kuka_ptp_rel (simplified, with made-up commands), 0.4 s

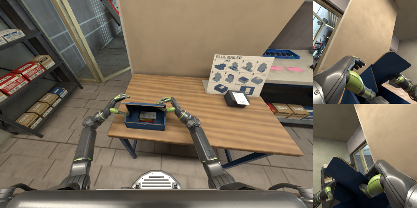R joints 8 8 -11 87 121 -45 -55, 488 -13 162, 15 98 -13, 73 -2 69, 2, tips 15 28 123, 21 45 124, 3 45 123, -12 45 121, -27 55 108. L joints 8 15 9 82 118 -65 -44, 487 169 148, 13 -97 -19, -77 2 -64, 87, tips 15 5 125, 21 -97 125, 4 -98 125, -12 -98 122, -28 -97 106. Torso joints 459. Base. Head 0 50. Camera 99 0 624, 64 0 -77, 0 -100 0

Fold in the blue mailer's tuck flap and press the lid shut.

R: GRIP(0.0)
R: SET_middle({middle_x 0.5, middle_y -1.2, middle_z -1.4})
L: PTP_REL {A1 -4.34, A2 13.40, A3 -1.85, A4 12.62, A5 -12.74, A6 11.12, A7 24.05}
L: GRIP(86.3)
L: SET_thumb({thumb_x 0.5, thumb_y -1.8, thumb_z -0.1})
